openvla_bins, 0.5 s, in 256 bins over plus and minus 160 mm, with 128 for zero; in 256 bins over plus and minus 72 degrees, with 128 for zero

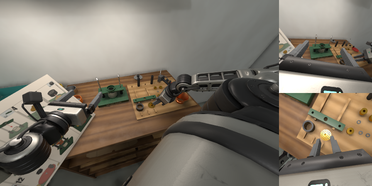R 101 48 571, -41 43 80, 56 -58 59, 32. L -208 6 367, 10 -56 82, 99 7 -8, 106. Base. Head -44 44. Camera 500, 0 -72 -69

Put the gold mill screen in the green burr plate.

122 133 131 128 147 147 73 128 128 128 128 128 128 245 128 128 128 128 128
